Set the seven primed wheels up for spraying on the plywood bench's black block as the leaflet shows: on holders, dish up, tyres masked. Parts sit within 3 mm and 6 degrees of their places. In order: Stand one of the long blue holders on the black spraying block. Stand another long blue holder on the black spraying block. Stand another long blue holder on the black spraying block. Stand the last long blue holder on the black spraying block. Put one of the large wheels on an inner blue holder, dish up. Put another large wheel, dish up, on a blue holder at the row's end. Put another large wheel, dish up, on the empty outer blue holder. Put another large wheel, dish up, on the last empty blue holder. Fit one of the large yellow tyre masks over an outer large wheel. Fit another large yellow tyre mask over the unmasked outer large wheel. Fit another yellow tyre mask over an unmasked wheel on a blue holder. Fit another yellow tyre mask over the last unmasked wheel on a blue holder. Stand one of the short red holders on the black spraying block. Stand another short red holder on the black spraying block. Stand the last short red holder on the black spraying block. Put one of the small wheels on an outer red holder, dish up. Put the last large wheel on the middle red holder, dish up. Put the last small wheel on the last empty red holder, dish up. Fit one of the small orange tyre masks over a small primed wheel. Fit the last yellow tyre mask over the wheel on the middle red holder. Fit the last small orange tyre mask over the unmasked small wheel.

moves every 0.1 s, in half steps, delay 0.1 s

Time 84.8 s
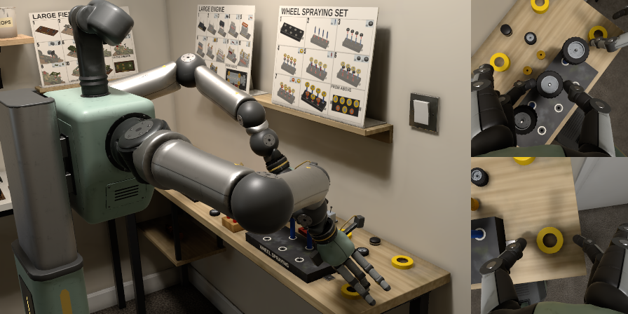C518 R562666532545587522545499411077t500452645i523602629m500547647r477601631e508581448 L542650579546586479457501410043t500532645i523410639m500471646r477409638e464558648

hold
R497514500t500503500m500496500r500502498
R497530500t500507500m500493500
R498530499t500510500m500490500
R498522499t500510500m500489500
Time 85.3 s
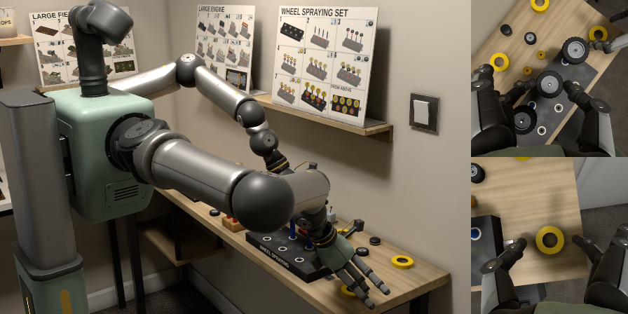C518 R562669532545587522545499411073t500454645i523602629m500544647r477600631e508581449 L542651579546586479457501410043t500532645i523410639m500471646r477409638e464558648

R497514500t500510500m500488500
R497508500t500510500m500495500
Rt500505500m500495500
R500506497498500499500t500501500m500499500
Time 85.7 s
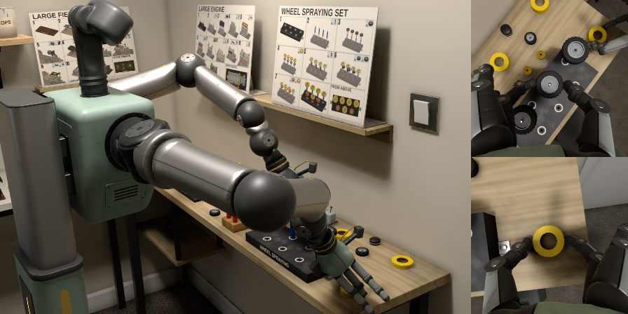C518 R562672533545586523545500411052t500462645i523602629m500533647r477600632e509581449 L541651579546586479457501410043t500532645i523410639m500471646r477409638e464558648

Rt500503500i500499501m500494499r500501499
Ri500497503r500499501
Ri500496504r500498502 Lt500497500m500504500
Ri500495504r500498502 L499498502t500499500m500501500
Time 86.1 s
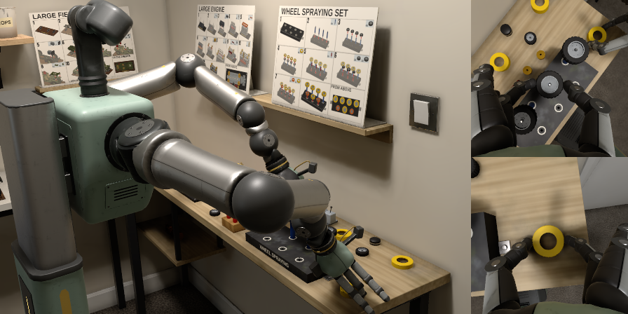C518 R562672533545586523545500411051t500462645i523602630m500531646r477599632e508581449 L542651579546586479457501410043t500532645i523410639m500471646r477409638e464558648

R498504499 L499496502t500501500m500499500
R498496499r500498501
R498484499i500501499 L497496500t500501500
R499458502498498499500 L497492500t500502500m500499500
